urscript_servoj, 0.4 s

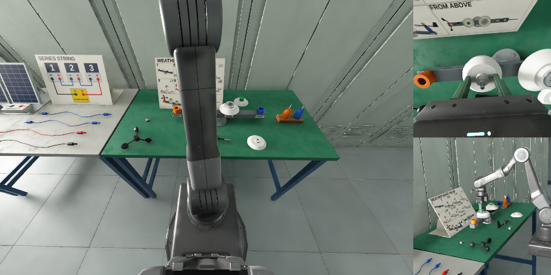R joints -10 29 84 0 67 11, 541 16 116, 0 0 -100, -1 -100 0, 52. Torso joints 350. Base. Head 0 50. Camera -92 0 588, 64 0 -77, 0 -100 0
servoj([-0.1697, 0.5123, 1.4702, 0.0001, 1.1623, 0.1833])
rq_move(134)
set_torso([0.350])
set_base([0.000, 0.000, 0.0000])
set_head([0.0002, 0.8710])

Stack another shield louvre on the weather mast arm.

servoj([-0.1700, 0.5072, 1.4643, 0.0002, 1.1739, 0.1836])
rq_move(126)
set_base([0.000, 0.000, 0.0001])
